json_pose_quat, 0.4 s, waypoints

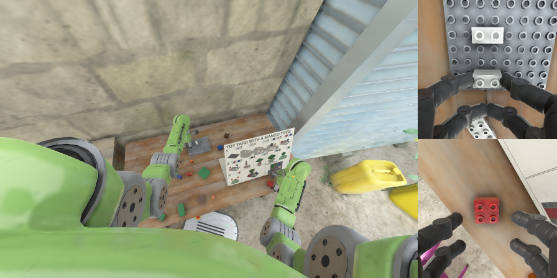R 414 -315 43, 0 0 -100, 100 -4 0, 54, tips 18 -35 146, 18 35 147, -18 35 147, -18 -35 147. L 541 291 32, 0 0 -100, -88 -47 0, 25, tips 19 20 146, 18 -21 146, -18 -5 141, -18 5 141. Base. Camera 100 18 893, 51 14 -85, 25 -97 0
{"right": {"position": [0.414, -0.315, 0.043], "rotation": [0.001, -0.722, -0.692, 0.000], "gripper": 0.054, "thumb": [0.018, -0.035, 0.146], "index": [0.018, 0.035, 0.147], "middle": [-0.018, 0.035, 0.147], "ring": [-0.018, -0.035, 0.147]}, "left": {"position": [0.541, 0.291, 0.032], "rotation": [0.000, 0.859, -0.513, -0.001], "gripper": 0.025, "thumb": [0.019, 0.020, 0.146], "index": [0.018, -0.021, 0.146], "middle": [-0.018, -0.005, 0.141], "ring": [-0.018, 0.005, 0.141]}, "base": [0.000, 0.000, 0.000]}

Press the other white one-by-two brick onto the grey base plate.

{"right": {"thumb": [0.018, -0.036, 0.147]}, "left": {"position": [0.540, 0.291, 0.024], "gripper": 0.010, "thumb": [0.018, -0.007, 0.133], "index": [0.020, 0.018, 0.125], "middle": [-0.018, 0.016, 0.129], "ring": [-0.018, -0.016, 0.129]}}
